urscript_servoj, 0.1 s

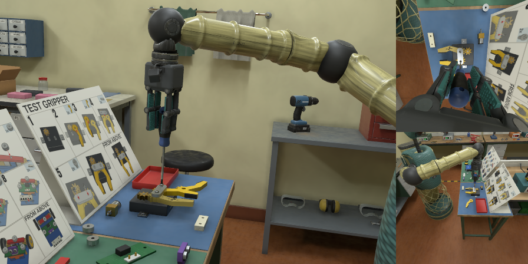R joints 114 13 89 85 110 96 -38, 724 137 218, 4 -1 -100, 94 34 3, 31. Torso joints 487. Base. Camera -104 725 428, 74 -63 -22, -64 -77 6
servoj([1.9813, 0.2319, 1.5450, 1.4862, 1.9269, 1.6672, -0.6549])
rq_move(185)
set_torso([0.487])
set_base([0.000, 0.000, 0.0000])

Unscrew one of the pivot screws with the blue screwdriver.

servoj([1.9479, 0.2449, 1.5892, 1.5053, 1.8999, 1.6895, -1.0905])
rq_move(255)
